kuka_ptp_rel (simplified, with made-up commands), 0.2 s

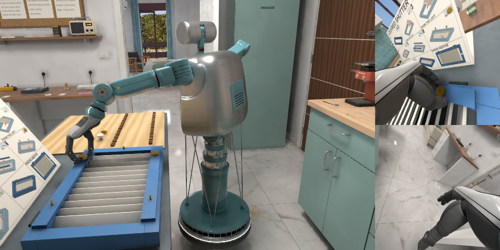R joints 27 111 -79 143 -10 -33 102, 262 -395 795, -8 0 -100, 100 0 -8, 96, tips 15 -12 123, 21 106 124, 4 106 125. L joints 83 133 -91 87 76 -49 47, 107 800 948, -1 0 -100, -16 -99 0, 33, tips 15 -23 124, 21 -71 125, 4 -71 125. Torso joints 247. Base. Camera -653 1304 1340, 51 -79 -33, -84 -54 -2

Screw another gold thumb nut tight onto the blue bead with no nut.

R: PTP_REL {A1 -0.05, A2 -0.03, A3 0.12, A4 -0.09, A5 0.15, A6 0.08, A7 -0.08}
L: PTP_REL {A1 -4.04, A2 -4.52, A3 2.80, A4 -0.05, A5 -6.44, A6 -12.92, A7 25.32}
L: GRIP(23.1)
L: SET_thumb({thumb_x -0.1, thumb_y -5.0, thumb_z 0.0})
L: SET_index({index_x 0.0, index_y 4.0, index_z 0.0})
L: SET_middle({middle_x 0.0, middle_y 3.8, middle_z 0.0})
